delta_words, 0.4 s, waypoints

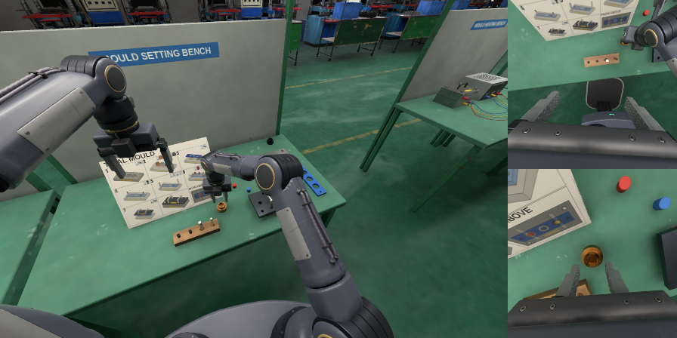R -148 670 510, 0 100 0, 99 0 13, 42. L -276 334 348, 0 100 0, 98 0 18, 110. Base. Head -10 43. Camera 745, 0 69 73, 100 0 0

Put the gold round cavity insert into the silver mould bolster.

R down 33 away 1 tipaway 0 L right 1 tipaway 0
